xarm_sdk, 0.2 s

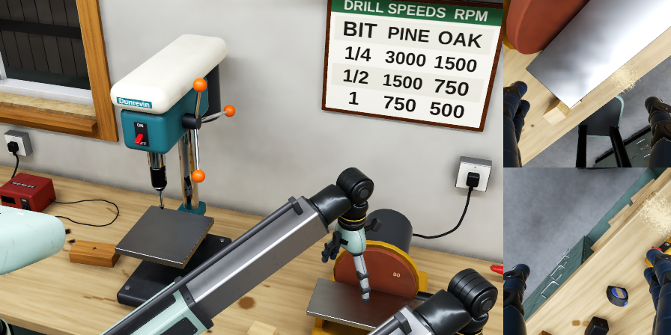R 683 -170 250, 0 0 -100, 0 100 0, 126, tips 0 -75 146, 12 74 147, -12 74 147. L 683 170 261, 0 0 -100, 0 -100 0, 126, tips 0 75 145, 12 -74 147, -12 -74 147. Camera 59 -656 1170, 36 77 -52, 90 -43 -1
right.set_servo_cartesian([682.6, -169.9, 250.3, 180.0, 0.0, -180.0])
right.set_gripper_position(850)
right.move_thumb(0.0, -74.9, 145.6)
right.move_index(11.5, 73.6, 146.7)
right.move_middle(-11.5, 73.6, 146.7)
left.set_servo_cartesian([683.1, 169.8, 260.7, -179.9, 0.0, 0.0])
left.set_gripper_position(850)
left.move_thumb(0.0, 75.2, 145.4)
left.move_index(11.5, -74.1, 146.5)
left.move_middle(-11.5, -74.1, 146.5)

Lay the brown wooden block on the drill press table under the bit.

right.set_servo_cartesian([682.8, -169.8, 261.8, 180.0, 0.0, -180.0])
left.set_servo_cartesian([682.6, 169.5, 272.2, -179.9, 0.0, 0.0])
